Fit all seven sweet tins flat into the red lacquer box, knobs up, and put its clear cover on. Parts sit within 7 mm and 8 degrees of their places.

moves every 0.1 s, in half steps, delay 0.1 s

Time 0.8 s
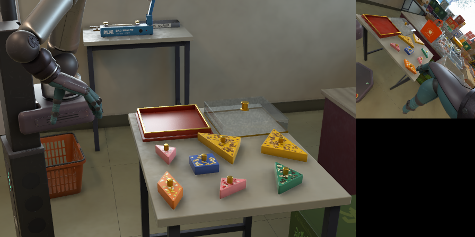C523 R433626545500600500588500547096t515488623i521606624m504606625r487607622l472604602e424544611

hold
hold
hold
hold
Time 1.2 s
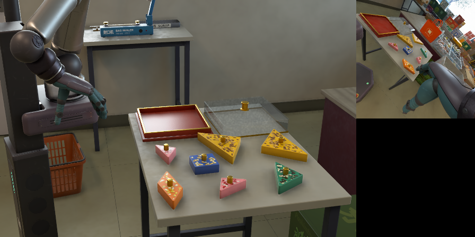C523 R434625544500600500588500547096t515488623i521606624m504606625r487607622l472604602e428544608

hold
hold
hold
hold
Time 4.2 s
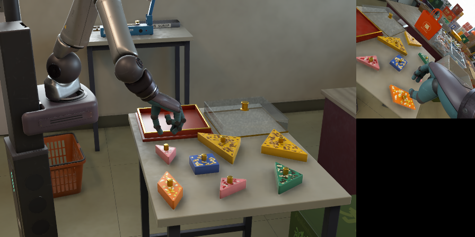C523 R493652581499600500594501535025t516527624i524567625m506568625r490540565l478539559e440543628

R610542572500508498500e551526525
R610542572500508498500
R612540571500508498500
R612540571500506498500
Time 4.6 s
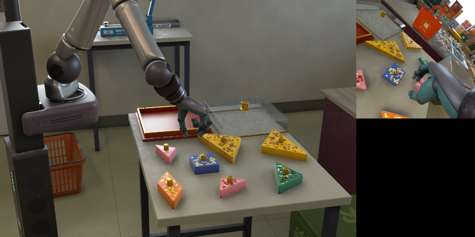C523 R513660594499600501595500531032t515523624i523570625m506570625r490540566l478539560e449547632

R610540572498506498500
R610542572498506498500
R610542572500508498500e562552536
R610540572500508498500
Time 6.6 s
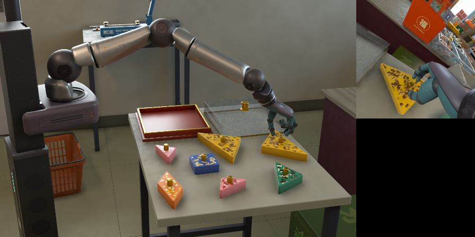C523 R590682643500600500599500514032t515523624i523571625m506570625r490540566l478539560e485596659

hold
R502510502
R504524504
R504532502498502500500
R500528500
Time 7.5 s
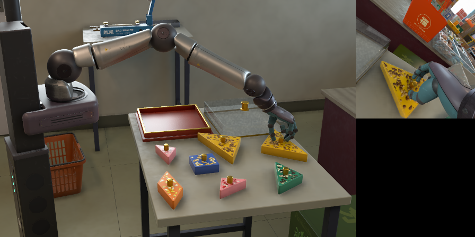C523 R591687644500600499599500514032t515523624i523571625m506570625r490540566l478539560e486600659

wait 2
R496498500
R494498501
hold
R496496500
hold
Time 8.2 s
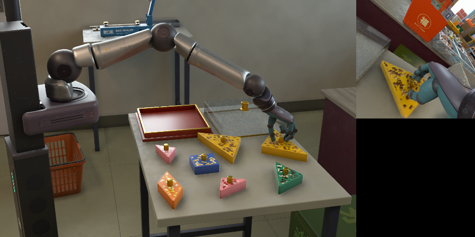C523 R590687644500600499599500514032t515523624i523571625m506570625r490540566l478539560e486599659

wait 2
Rt501507500i498497500m498497500
Rt500508500i499494499m498494498
Rt501509500i500494499
Rt501509499i500494499m500494498
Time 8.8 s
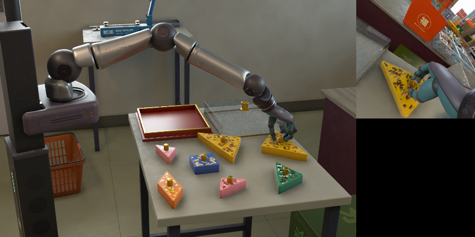C523 R590687644500600499599500514022t515529624i522567625m504566624r490540566l478539560e486599659

Rt501510498i500494498m500494497
Rt502510498i499494498m500494497
Rt501510498i499494498m500494497
Rt501511497i499494498m500494497
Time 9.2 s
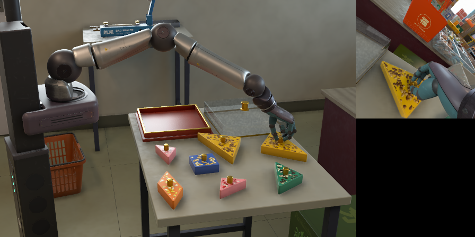C523 R590687644500600499599500514010t516536624i522562623m504562622r490540566l478539560e486599659

Rt500512496
Rt499512496
Rt499512496
hold
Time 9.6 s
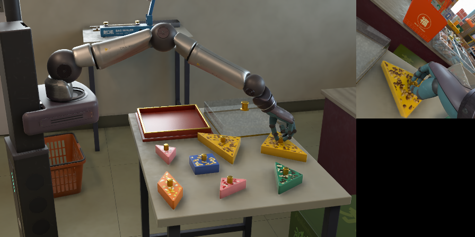C523 R590687644500600499599500514009t516538624i522562623m503561622r490540566l478539560e486599659

hold
R496486500
R496470500
R496446502e491476511
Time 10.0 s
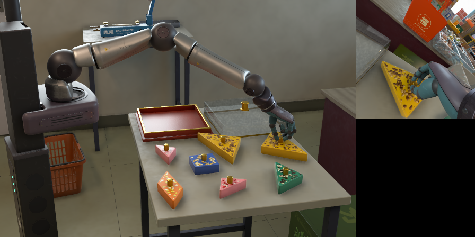C523 R590687644500600499599500514009t516537624i522562623m503561622r490540566l478539560e486599659

R496430502500498500500e489470511
R489416509500492500500e483456510
R475412516500484500500e477440506
R453420533500476500500e465422509
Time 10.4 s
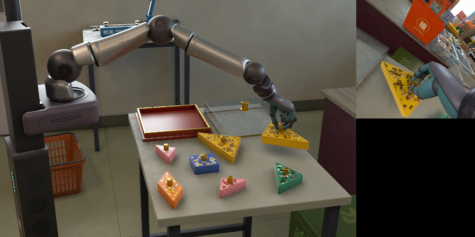C523 R589675645500600499599500516009t516537624i522562623m503561622r490540566l478539560e484593660

R432432549500468500500e455412514
R414448563500464500500
R403462572500462500500
R397474572500462500500
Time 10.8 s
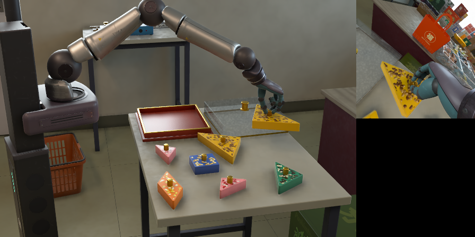C523 R578663653500600499594500534009t516537624i522562623m503561622r490540566l478539560e476578662

R397482574500462500500
R397488574500462502500e447440509
R397494574498462502500
R397498574498462502500
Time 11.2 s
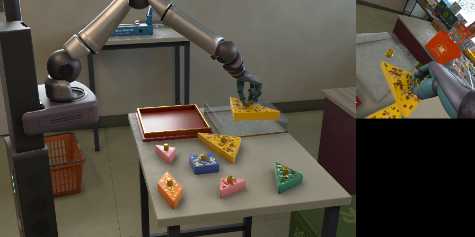C523 R560661666501600499583500555009t516537624i522562623m503561622r490540566l478539560e466564663

R397500574500464502500
R397500572500464502500
R399502572500462502500
R399504574500462500500e458470506
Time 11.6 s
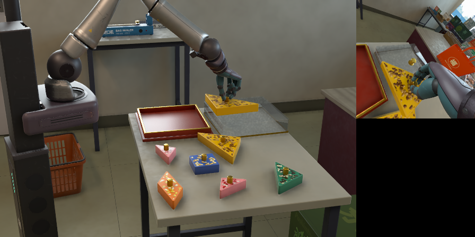C523 R541661680500600498569501572009t516537624i522562623m503561622r490540566l478539560e457555664

R399504574500462500500e461474510
R397504574500464502500
R397506572500464502500
R397510572500462502500
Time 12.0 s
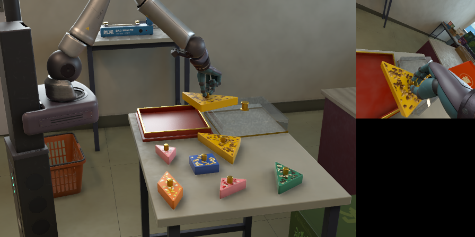C523 R524662693501600498551501586009t516537624i522562623m503561622r490540566l478539560e449550665

R399512572500462502500
R399518572498462502500
R401522572498462500500
R404534568500462500500e494504521
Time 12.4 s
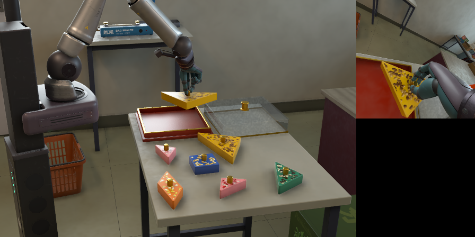C523 R506665706500600498529502596009t515537624i522562623m503562622r490540566l478539560e444547665

R414540561500464502500
R430548547500468502500
R447546537500472502500
R468534519500480500500
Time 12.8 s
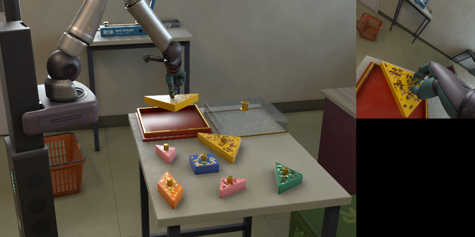C523 R491673717500600497508503600009t515537624i522562623m503562622r490540566l478539560e444548669

R483520510
hold
R498502498
hold
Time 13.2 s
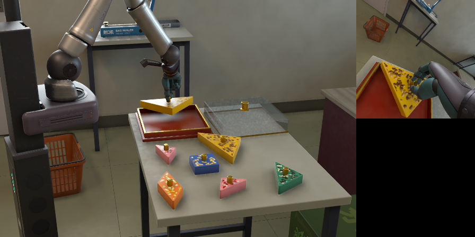C523 R488677719500600497501503600009t515537624i522562623m503562622r490540566l478539560e447551671

hold
hold
hold
hold
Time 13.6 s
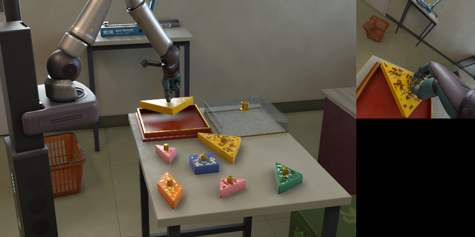C523 R488677719500600497501503600009t515537624i522562623m503562622r490540566l478539560e447551671

hold
R502498496
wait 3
R498498498
R498500498500502502500
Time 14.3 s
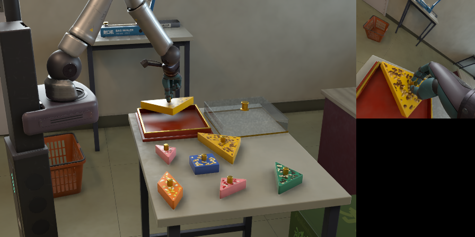C523 R488677718500600497502503600009t515537624i522562623m503562622r490540566l478539560e448551671

R498504498500504502500
R498508498
R498510498
R498512498
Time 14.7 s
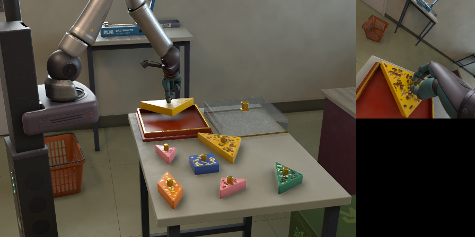C523 R488678718499600497503503600009t515537624i522562623m503562622r490540566l478539560e448552671

R498510498
R498510498
R500510498
R500510498
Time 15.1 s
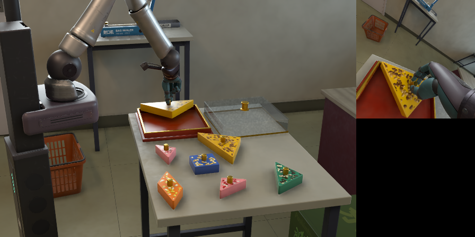C523 R488680718499600497503503600009t515537624i522562623m503562622r490540566l478539560e450553672

R498510498
R498510500
R498510500
R500510500
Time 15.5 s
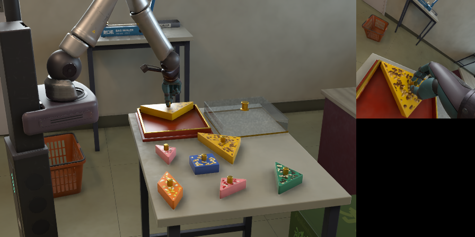C523 R488683719499600497503503600009t515537624i522562623m503562622r490540566l478539560e451554672

R498510498
hold
hold
hold
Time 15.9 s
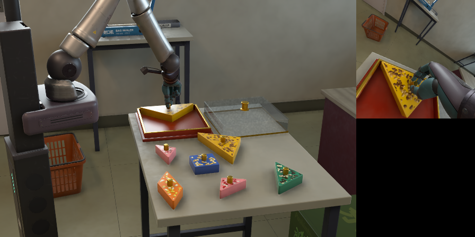C523 R488684719499600497503503600009t515538624i522562623m503562622r490540566l478539560e453555672

Rt498494500i499503500m500503500
Rt499495500
Rm501503499
R500500498t499494500i499503500m501503500
Rt498492500i500503500m500504500
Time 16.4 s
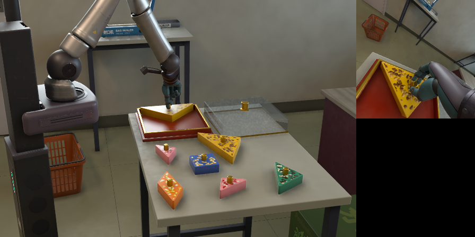C523 R488684719499600497503503600016t514533624i521564623m504564621r490540566l478539560e453555672

Ri500506501m500506502
Rt498495500m500504502
Ri500502501
Ri500501501m500500501
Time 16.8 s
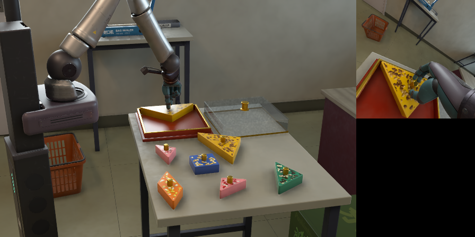C523 R488684719499600497503503600029t513526624i521570624m504570623r490540566l478539560e453555672

Rm500500501
hold
Rm500501501
Rm500501501
R500496498t503499500i503502500m502502501
R500486498t503504500i503500500m502500500l501500499
R500472496500498500500t503499500m502499500l501500500
R505452487502496500500t501503500
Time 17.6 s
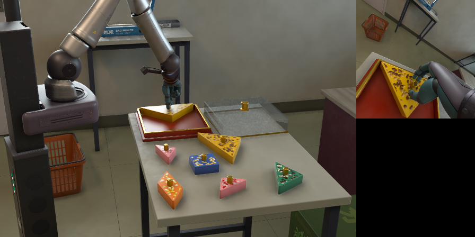C523 R488684719499600497503503600032t514525624i523572625m506572625r490540566l478539560e453555672

R515440472502496500500t500497500e467472487
R533444449502494500500
R549458425500494500500
R563476405500494500500
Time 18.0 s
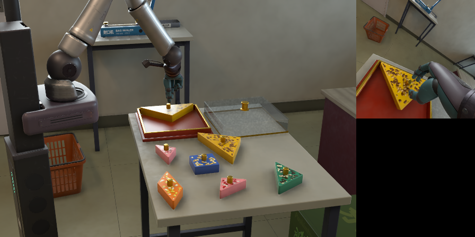C523 R491675715500600498501502600031t515524624i524571625m506570625r490540566l479539560e448551670

R570492393500494500500
R573504386502494500500
R575512386502494500500e555532468
R575516386502494500500e559538470
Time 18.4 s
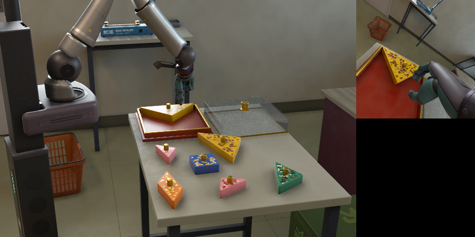C523 R503672698500600498497502600032t515523624i524571625m506570625r490540566l479539560e453552663

R573520388500494500500e561544468
R573524388500494500500e562550460
R573524386500494500500e562556456
R575524386e560560454
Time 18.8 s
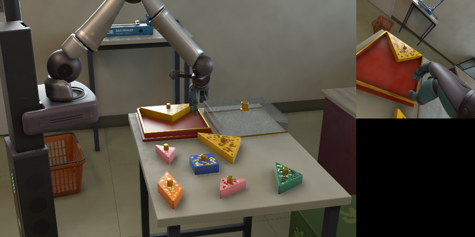C523 R516676678500600499493501600032t515523624i524571625m506570625r490540566l479539560e463559657

R573520388500494500500e557562450
R572518392502494500500e553564449
R566514399502494500500e547564449
R556512414502496500500
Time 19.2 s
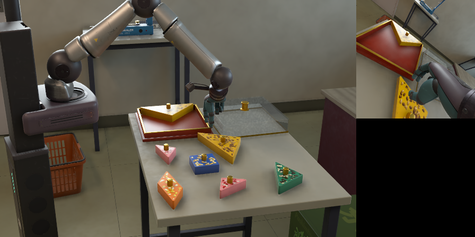C523 R530680658499600500489500599032t515523624i524571625m506570625r490540566l479539560e473570649

R544508431500496498500
R528504455500496498500
R516502474
hold
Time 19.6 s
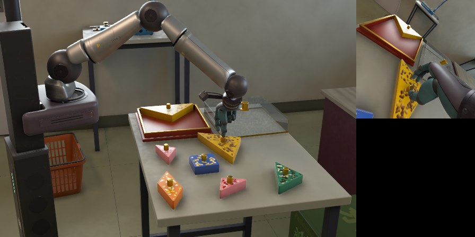C523 R539682645500600500487500599032t515523624i524571625m506570625r490540566l479539560e479579641

hold
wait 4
R496498502
hold
hold
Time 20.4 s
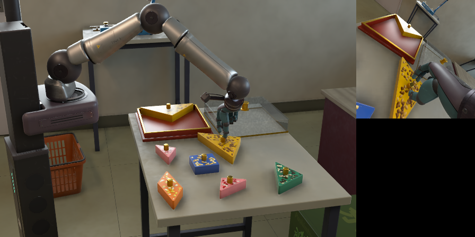C523 R540682644500600500486500599032t515523624i524571625m506570625r490540566l479539560e480579640

hold
hold
R498512500
R498524500
R498530500
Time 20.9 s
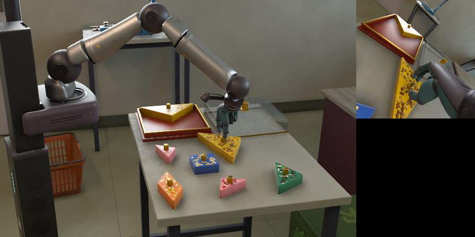C523 R540682644500600500486500599032t515523624i524571625m506570625r490540566l479539560e480580641

R498526500
R498516500
hold
hold
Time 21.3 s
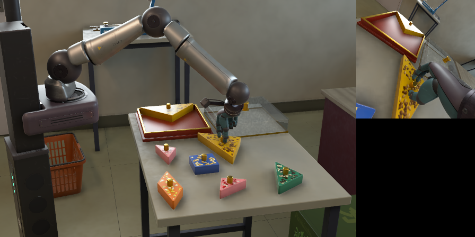C523 R540687644500600500486500599032t515523624i524571625m506570625r490540566l479539560e481582640

hold
Rt501506501i498497501m498497501
Rt500506501i499495499m498494498
Rt501508500i499494499m498494498
Rt501510499i500494499m499494498
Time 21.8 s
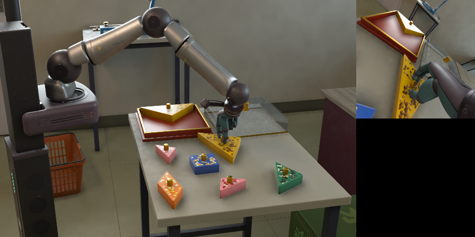C523 R540688644500600500486500599026t515527625i523568625m505568625r490540566l479539560e481583640

Rt502511498i499494498m500494497
Rt501510498i499494498m500494497
Rt501510498i499494498m500494497
Rt501512497i500494498m500494497
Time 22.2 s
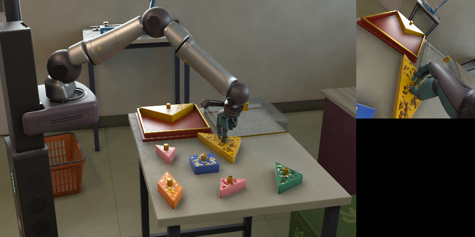C523 R540688644500600500486500599011t516536624i522563624m504561622r490540566l479539560e481583640

Rt500512497
Rt500512496
Rt499512496
hold
hold
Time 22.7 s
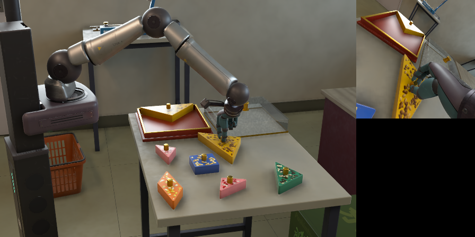C523 R540688644500600500486500599009t516537624i523562624m504560621r490540566l479539560e481583640

R498486500
R496470500
R492448505
R483430512500502500500e474452519
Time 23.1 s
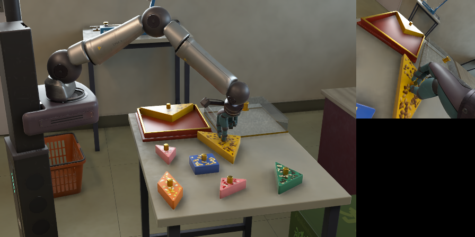C523 R540686644500600500486500599009t516537624i523562623m504560621r490540566l479539560e481581640

R464412526500506500500
R444406542498510500500
R421414558498512500500
R406432569498512500500
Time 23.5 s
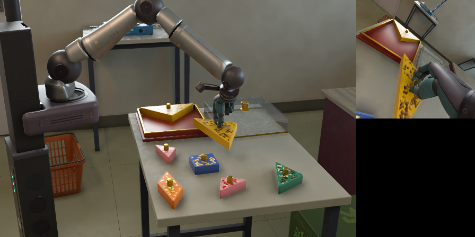C523 R535672648500600500489500599009t515537624i523562623m504560621r490540566l479539560e473570644

R397456576500512502500
R395476577500512502500e421430536
R395492577500512502500e427444533
R397504576498512500500
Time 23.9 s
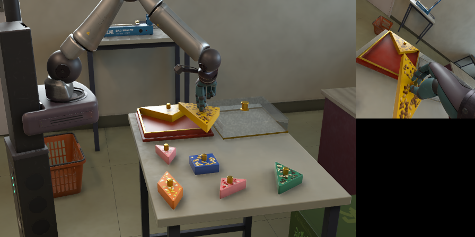C523 R518663661500600499497501600009t515537624i523562623m504560621r490540566l479539560e458554650

R397514576500512500500
R397522574500512500500
R397526574500512500500
R397528574498512500500
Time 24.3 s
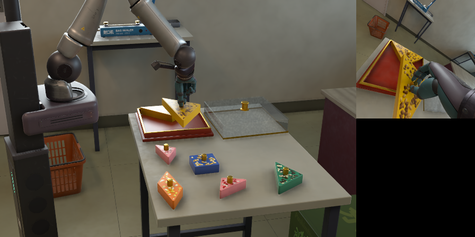C523 R500665674500600499504501600009t515537624i523562623m504560621r490540566l479539560e447546654

R401528572498512500500
R406528567500512500500e470486517
R421526556500512500500
R436522544500510500500
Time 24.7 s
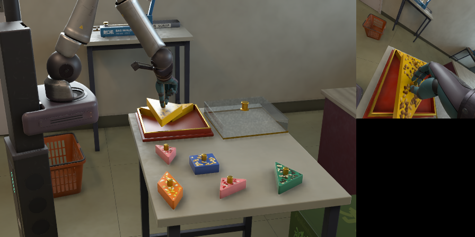C523 R482671687500600498512502599009t515537624i523562623m504560621r490540566l479539560e439542656

R459516528500508500500
R475512514
R488506505500502500500
hold
